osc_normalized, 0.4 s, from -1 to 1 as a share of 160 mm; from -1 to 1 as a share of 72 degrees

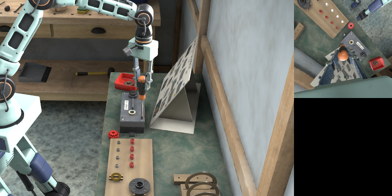R 521 218 245, 0 0 -100, -95 30 0, 32. Base. Camera 799 -1054 1051, -16 81 -56, 98 22 3

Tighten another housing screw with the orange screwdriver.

[-0.005, 0.000, 0.031, 0.002, 0.000, 0.495, 0.67, 0.000, 0.000, 0.000]
